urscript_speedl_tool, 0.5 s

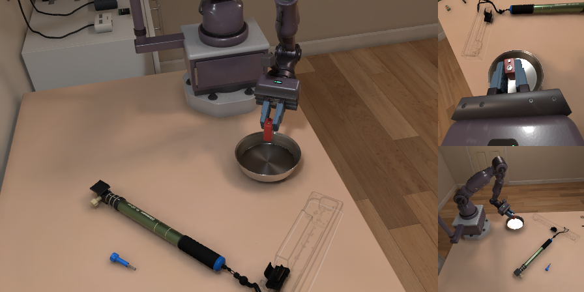R 85 618 780, -29 44 -85, -95 0 32, 16. Camera 730, -3 66 75, 100 4 0

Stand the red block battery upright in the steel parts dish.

speedl(in_tool([-0.026, -0.001, 0.002, 0.10, 0.06, -0.04]), a=5)
rq_move(255)
